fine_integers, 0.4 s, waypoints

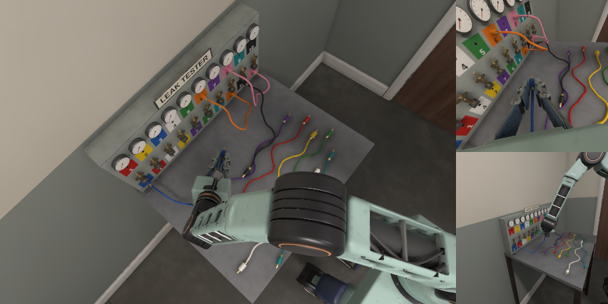R 588 63 120, 46 -70 -55, -83 -55 0, 13. Base. Camera 319 224 938, 30 -21 -93, -75 -65 -10
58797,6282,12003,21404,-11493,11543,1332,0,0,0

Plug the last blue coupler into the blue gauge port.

60986,10141,18126,24771,-6602,13477,0,16,1,-2
